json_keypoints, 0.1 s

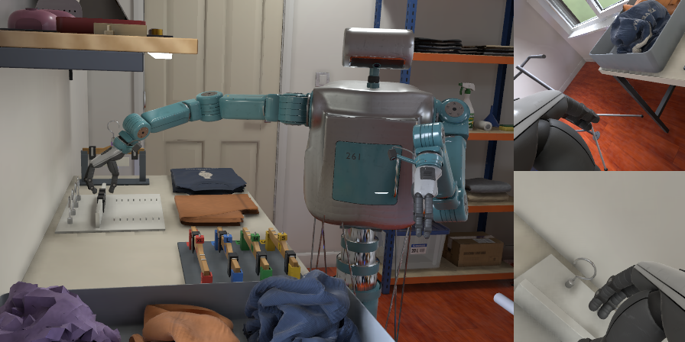R 254 -809 104, 2 0 -100, 37 -93 0, 34, tips 15 22 124, 24 71 125, 7 72 125. L 544 118 163, 0 0 -100, -100 0 0, 96, tips 15 12 123, 21 -106 124, 4 -106 125. Base. Camera 1860 -55 548, -96 -16 -21, -17 98 4
{"right": {"points": [251.7, -809.3, 224.1, 243.5, -783.5, 104.0, 263.6, -834.0, 104.1], "thumb": [14.6, 22.1, 124.4], "index": [23.8, 71.1, 125.0], "middle": [7.0, 71.8, 125.1]}, "left": {"points": [544.5, 118.4, 283.4, 486.5, 118.3, 163.4, 602.5, 118.3, 163.4], "thumb": [15.1, 12.0, 123.1], "index": [21.2, -105.6, 124.2], "middle": [4.1, -106.2, 125.3]}, "base": [0.0, 0.0, 0.000]}

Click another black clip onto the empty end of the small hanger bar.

{"right": {"points": [209.8, -832.7, 215.9, 200.6, -806.8, 95.9, 220.7, -857.4, 95.8], "thumb": [14.4, 22.4, 123.8], "index": [23.9, 71.1, 125.0], "middle": [6.9, 71.6, 124.7]}, "left": {"points": [544.7, 118.4, 283.5, 486.6, 118.3, 163.5, 602.6, 118.3, 163.5]}, "base": [0.2, 0.0, 0.000]}
